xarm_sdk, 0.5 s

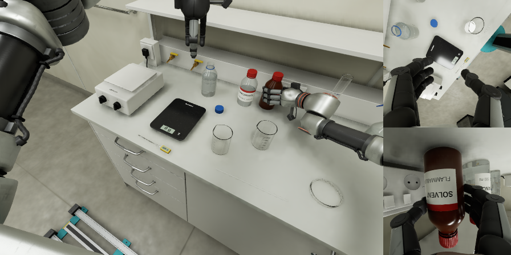R 869 -178 89, 75 54 -37, -59 81 0, 65, tips 0 -44 145, 23 38 147, 0 38 147, -23 38 147. L 685 139 339, 0 0 -100, -99 -16 0, 56, tips 0 38 145, 23 -35 147, 0 -35 147, -23 -35 147. Base. Camera 127 18 594, 66 15 -74, 23 -97 0
right.set_servo_cartesian([869.3, -178.3, 88.9, 179.9, 68.0, -144.1])
right.set_gripper_position(437)
right.move_thumb(0.0, -44.5, 144.9)
right.move_index(23.0, 37.7, 146.8)
right.move_middle(0.0, 38.1, 146.8)
right.move_ring(-23.0, 37.6, 146.8)
left.set_servo_cartesian([684.5, 138.7, 339.3, -179.9, 0.1, -80.9])
left.set_gripper_position(377)
left.move_thumb(0.0, 38.1, 145.1)
left.move_index(23.0, -35.5, 146.7)
left.move_middle(0.0, -35.5, 146.7)
left.move_ring(-23.0, -35.5, 146.7)
base.move(0.0, 0.0, 0.0)

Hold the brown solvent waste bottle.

right.set_servo_cartesian([863.1, -176.1, 116.2, 179.8, 68.0, -144.4])
right.set_gripper_position(339)
right.move_thumb(0.0, -11.4, 137.2)
right.move_index(23.0, 18.8, 143.1)
right.move_middle(0.0, 18.4, 143.0)
right.move_ring(-23.0, 19.0, 143.1)
left.set_servo_cartesian([684.6, 138.7, 339.2, -179.9, 0.1, -80.9])
left.set_gripper_position(376)
left.move_thumb(0.0, 37.7, 145.1)
left.move_index(23.0, -35.9, 146.7)
left.move_middle(0.0, -35.9, 146.7)
left.move_ring(-23.0, -35.9, 146.7)
base.move(0.0, 0.2, 0.0)
